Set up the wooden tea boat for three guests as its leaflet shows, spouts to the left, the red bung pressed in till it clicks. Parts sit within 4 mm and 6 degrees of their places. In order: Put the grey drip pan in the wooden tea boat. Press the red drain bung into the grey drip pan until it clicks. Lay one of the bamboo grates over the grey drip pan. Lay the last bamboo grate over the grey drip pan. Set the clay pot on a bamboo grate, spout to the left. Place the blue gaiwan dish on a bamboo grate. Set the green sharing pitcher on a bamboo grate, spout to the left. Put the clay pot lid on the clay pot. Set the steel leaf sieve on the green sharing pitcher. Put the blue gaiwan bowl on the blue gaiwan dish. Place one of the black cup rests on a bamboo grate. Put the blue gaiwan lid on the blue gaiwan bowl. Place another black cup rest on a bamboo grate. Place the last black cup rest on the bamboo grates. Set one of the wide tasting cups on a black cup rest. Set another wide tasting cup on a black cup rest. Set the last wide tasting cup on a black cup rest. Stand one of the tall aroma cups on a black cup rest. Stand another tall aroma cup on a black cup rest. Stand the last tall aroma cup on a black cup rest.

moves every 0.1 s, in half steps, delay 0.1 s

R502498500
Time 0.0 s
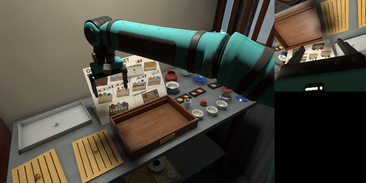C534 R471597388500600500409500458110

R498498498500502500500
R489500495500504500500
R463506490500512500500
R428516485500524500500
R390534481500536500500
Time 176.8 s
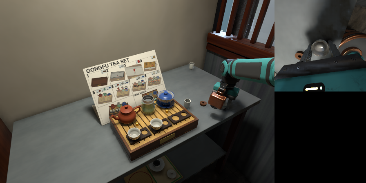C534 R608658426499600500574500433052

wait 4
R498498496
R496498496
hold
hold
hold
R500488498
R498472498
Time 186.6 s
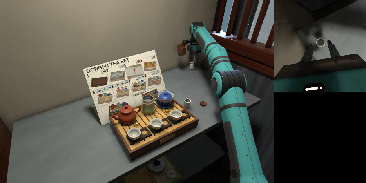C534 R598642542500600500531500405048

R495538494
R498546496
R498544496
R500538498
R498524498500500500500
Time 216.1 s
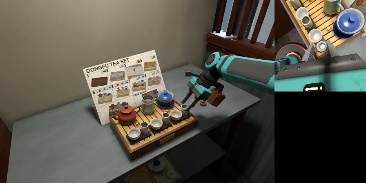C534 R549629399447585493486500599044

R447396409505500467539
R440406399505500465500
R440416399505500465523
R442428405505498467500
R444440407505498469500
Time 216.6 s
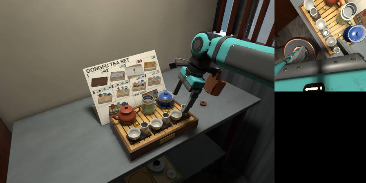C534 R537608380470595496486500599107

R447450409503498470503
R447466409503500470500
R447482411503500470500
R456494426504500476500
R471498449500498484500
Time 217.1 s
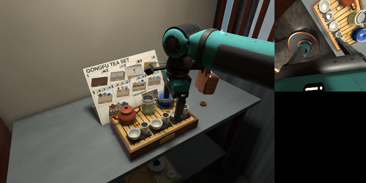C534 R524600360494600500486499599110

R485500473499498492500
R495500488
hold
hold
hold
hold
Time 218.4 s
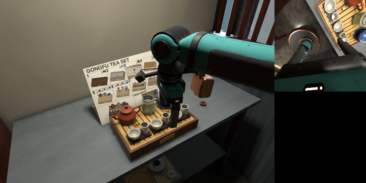C534 R522600355500600500485500599110

hold
hold
hold
hold
hold
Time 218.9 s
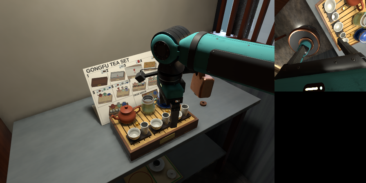C534 R522600355500600500485500599110

done
